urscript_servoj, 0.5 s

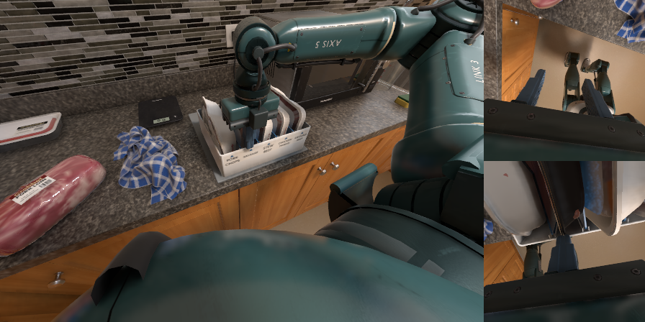R joints 118 54 -105 125 -73 87 72, 358 -199 1030, 1 0 -100, -6 -100 0, 0. L joints 149 63 -108 120 130 -106 59, 298 258 1182, 1 0 -100, 0 -100 0, 59. Torso joints 384. Base. Head -29 49. Camera 98 -37 1309, 58 -32 -75, -48 -88 0
servoj([2.0534, 0.9500, -1.8293, 2.1845, -1.2790, 1.5265, 1.2522]) # right
rq_move(255) # right
servoj([2.5923, 1.0930, -1.8829, 2.0955, 2.2694, -1.8549, 1.0310]) # left
rq_move(117) # left
set_torso([0.384])
set_base([0.000, 0.000, 0.0000])
set_head([-0.4993, 0.8512])

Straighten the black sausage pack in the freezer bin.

servoj([2.0605, 0.9273, -1.8597, 2.1302, -1.2834, 1.5093, 1.2135]) # right
servoj([2.5913, 1.0917, -1.8834, 2.0941, 2.2689, -1.8544, 1.0304]) # left
